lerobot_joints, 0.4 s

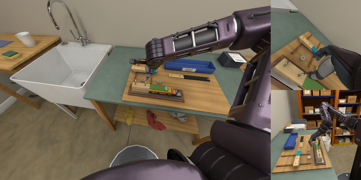R joints 129 41 -126 126 71 -73 104, 473 -146 979, 1 0 -100, 94 -34 1, 46, tips 13 10 105, 20 69 105, 5 68 105, -8 33 55, -18 33 49. Torso joints 589. Base. Camera 125 -15 1304, 61 -11 -78, -18 -98 0
{"j1.pos": 129.5, "j2.pos": 41.4, "j3.pos": -126.1, "j4.pos": 125.8, "j5.pos": 70.8, "j6.pos": -73.1, "j7.pos": 104.5, "grip.pos": 57, "thumb_x.pos": 12.9, "thumb_y.pos": 9.9, "thumb_z.pos": 104.6, "index_x.pos": 20.1, "index_y.pos": 68.5, "index_z.pos": 105.5, "middle_x.pos": 4.9, "middle_y.pos": 68.3, "middle_z.pos": 105.5, "ring_x.pos": -8.4, "ring_y.pos": 33.4, "ring_z.pos": 54.8, "little_x.pos": -18.5, "little_y.pos": 33.3, "little_z.pos": 49.1, "t1.pos": 589.5, "forward.pos": 0.0, "left.pos": 0.0, "turn_left.pos": 0.0}

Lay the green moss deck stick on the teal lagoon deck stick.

{"j1.pos": 125.7, "j2.pos": 40.1, "j3.pos": -131.2, "j4.pos": 133.4, "j5.pos": 61.7, "j6.pos": -72.8, "j7.pos": 116.3, "grip.pos": 57, "thumb_x.pos": 13.0, "thumb_y.pos": 9.4, "thumb_z.pos": 104.6, "index_x.pos": 20.1, "index_y.pos": 68.6, "index_z.pos": 105.4, "middle_x.pos": 4.9, "middle_y.pos": 68.9, "middle_z.pos": 105.5, "ring_x.pos": -8.5, "ring_y.pos": 33.4, "ring_z.pos": 54.9, "little_x.pos": -17.5, "little_y.pos": 33.3, "little_z.pos": 50.0, "t1.pos": 590.2, "forward.pos": -0.1, "left.pos": 0.1, "turn_left.pos": 0.0}
